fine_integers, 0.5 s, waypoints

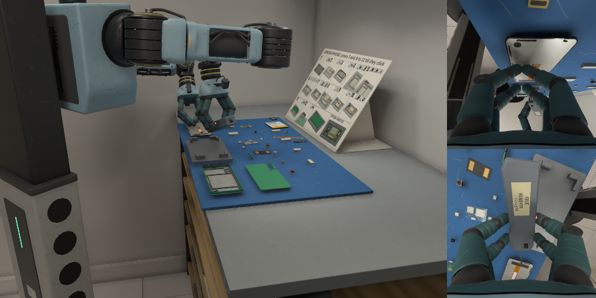R 385 -150 84, -9 -23 -97, -94 34 0, 31, tips 18 -24 131, 19 24 130, -19 27 131, -19 -24 130. L 470 42 42, -40 -50 -77, 78 -63 1, 0, tips 18 7 130, 19 -6 129, -19 -8 130, -19 9 131. Base. Camera -466 -881 401, 72 60 -33, 64 -77 -1
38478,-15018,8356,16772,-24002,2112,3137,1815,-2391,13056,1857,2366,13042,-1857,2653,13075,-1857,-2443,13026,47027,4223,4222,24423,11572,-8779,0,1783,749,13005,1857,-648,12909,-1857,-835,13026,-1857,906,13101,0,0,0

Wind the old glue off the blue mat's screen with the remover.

37360,-14004,10050,16753,-23965,2116,1677,1809,-467,12362,1957,-901,11364,-1757,-344,11883,-1757,657,11625,46965,4226,3830,24431,11607,-8822,178,1873,950,13108,1857,-876,13022,-1857,-776,13099,-1857,894,13105,11,7,-5
